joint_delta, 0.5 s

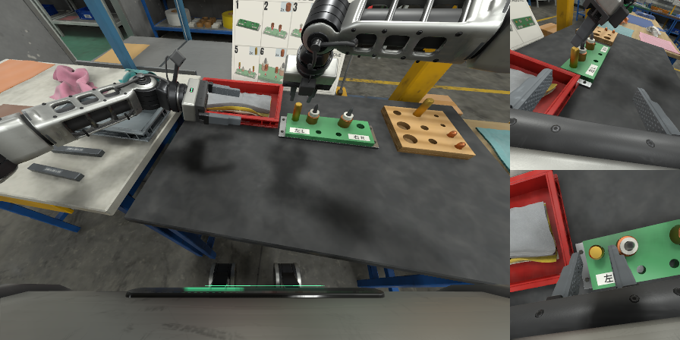R joints 100 31 -100 94 -109 77 77, 560 -130 928, 46 -8 -88, -17 -98 0, 36. L joints 68 46 -78 86 -27 46 -86, 504 51 938, 7 -98 -21, -100 -7 0, 110. Torso joints 341. Base. Head 0 55. Camera 112 0 1203, 58 0 -82, 0 -100 0

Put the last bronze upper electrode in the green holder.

R509583487522505474442500 L498500500499501501498500 T501 B500500500
